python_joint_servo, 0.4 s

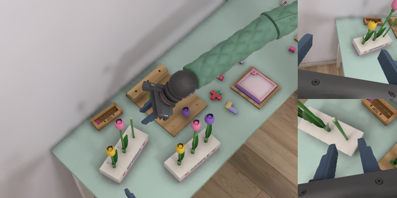R joints 111 11 -98 102 -90 49 33, 689 302 982, 27 53 -80, 89 -45 0, 35. L joints 3 58 58 138 -101 99 13, 460 577 1106, 86 -6 -50, -11 -99 -7, 110. Torso joints 475. Base. Camera 23 700 2390, 43 -27 -86, -57 -82 -3
right.servo_j([1.938, 0.189, -1.718, 1.778, -1.577, 0.861, 0.579])
right.gripper.move(0.035)
left.servo_j([0.049, 1.006, 1.009, 2.414, -1.759, 1.726, 0.233])
left.gripper.move(0.110)
torso.move(0.475)
base.move(0.000, 0.000, 0.000)

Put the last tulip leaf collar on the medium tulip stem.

right.servo_j([2.000, 0.194, -1.791, 1.831, -1.700, 0.927, 0.962])
right.gripper.move(0.037)
left.servo_j([0.048, 1.004, 1.008, 2.414, -1.761, 1.725, 0.231])
torso.move(0.476)
